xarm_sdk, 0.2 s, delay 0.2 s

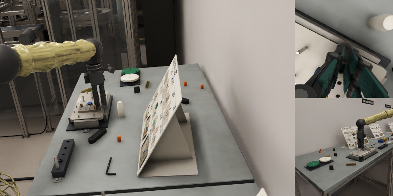R 656 -394 74, 1 1 -100, -29 -96 -1, 11. Base. Camera 227 -1653 672, 42 80 -42, 86 -50 -8
arm.set_servo_cartesian([656.5, -394.1, 73.7, -179.5, -0.3, -17.1])
arm.set_gripper_position(81)
base.move(0.0, 0.0, 0.0)

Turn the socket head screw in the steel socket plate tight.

arm.set_servo_cartesian([653.8, -399.6, 73.3, -179.9, 0.0, -38.1])
arm.set_gripper_position(0)
